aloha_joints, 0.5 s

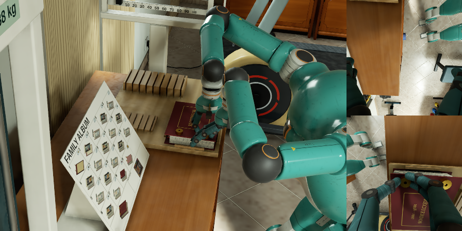R joints 126 68 -88 126 104 -79 93, 400 -127 74, 1 0 -100, 98 -18 1, 12, tips 0 -15 144, 12 10 145, -12 18 147. L joints 117 55 -59 120 107 -100 78, 382 70 149, 1 -1 -100, -96 29 -1, 126, tips 0 100 127, 12 -101 130, -12 -100 130. Torso joints 393. Base. Camera 752 1389 1104, -13 -84 -53, -99 12 5
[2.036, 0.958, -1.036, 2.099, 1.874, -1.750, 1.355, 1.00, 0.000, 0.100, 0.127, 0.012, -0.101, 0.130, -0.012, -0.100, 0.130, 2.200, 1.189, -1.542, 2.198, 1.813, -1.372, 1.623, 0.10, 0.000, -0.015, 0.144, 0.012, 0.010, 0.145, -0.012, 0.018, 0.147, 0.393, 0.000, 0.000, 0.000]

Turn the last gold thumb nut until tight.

[2.037, 0.955, -1.037, 2.099, 1.874, -1.750, 1.357, 1.00, 0.000, 0.100, 0.127, 0.012, -0.101, 0.129, -0.012, -0.101, 0.130, 2.203, 1.198, -1.551, 2.201, 1.817, -1.371, 1.828, 0.00, 0.000, 0.004, 0.135, 0.012, 0.004, 0.142, -0.012, -0.006, 0.137, 0.393, 0.000, 0.000, 0.000]
